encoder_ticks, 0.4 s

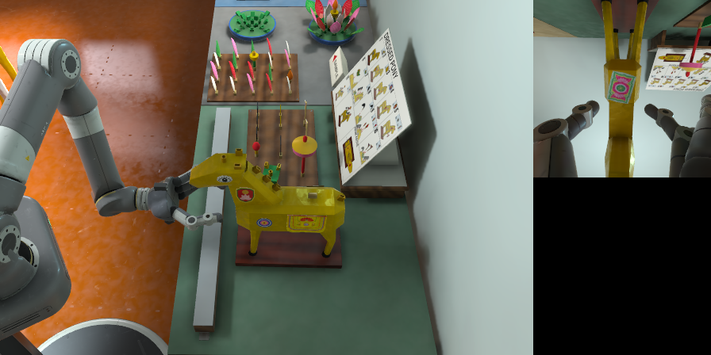R joints -50 68 -10 126 -134 102 75, 546 54 204, 84 -54 1, 54 84 2, 77, tips 0 -51 176, 30 124 157, 0 49 179, -30 122 159. Torso joints 823. Base. Camera 279 -698 1266, 31 55 -78, 87 -50 -1
1477,2823,1938,3476,520,3207,2898,77,0,-51,176,30,124,157,0,49,179,-30,122,159,823,0,0,2048

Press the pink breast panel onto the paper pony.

1477,2821,1934,3484,515,3197,2887,78,0,-51,176,30,124,157,0,50,179,-30,125,156,823,0,0,2048
